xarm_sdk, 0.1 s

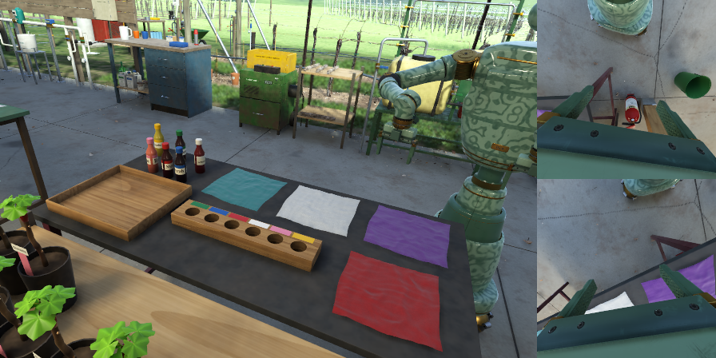R 482 -304 162, 0 0 -100, 0 100 0, 110. L 393 123 142, 0 0 -100, 0 100 0, 110. Base. Camera 1707 54 666, -69 -54 -48, -64 77 5
right.set_servo_cartesian([481.6, -304.0, 161.7, -179.9, 0.0, -179.9])
right.set_gripper_position(850)
left.set_servo_cartesian([392.7, 122.8, 141.7, 180.0, -0.1, -179.9])
left.set_gripper_position(850)
base.move(0.0, 0.0, 0.0)

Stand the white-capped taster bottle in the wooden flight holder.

right.set_servo_cartesian([481.7, -304.0, 161.6, -179.9, 0.0, -179.9])
left.set_servo_cartesian([392.8, 122.8, 141.7, 180.0, -0.1, -179.9])
base.move(10.5, -17.3, 0.4)
